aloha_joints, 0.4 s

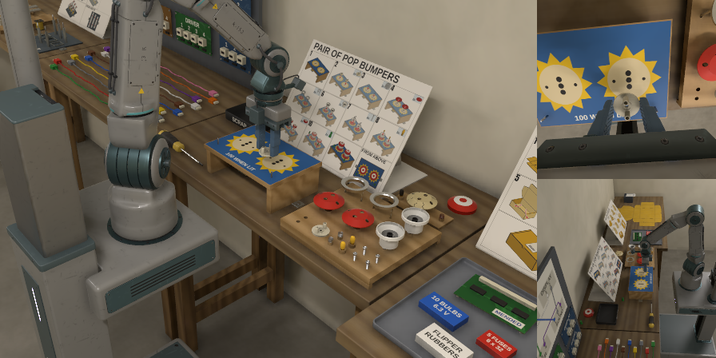R joints -38 4 -47 133 4 45 -11, 382 -43 103, -1 0 -100, -1 -100 0, 39. Torso joints 510. Base. Camera -474 -1010 821, 56 63 -53, 75 -66 1
[-0.663, 0.065, -0.815, 2.316, 0.063, 0.793, -0.184, 0.35, 0.510, 0.000, 0.000, 0.000]

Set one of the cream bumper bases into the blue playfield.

[-0.781, 0.127, -0.685, 2.253, 0.121, 0.802, 0.028, 0.32, 0.510, 0.000, 0.000, 0.000]
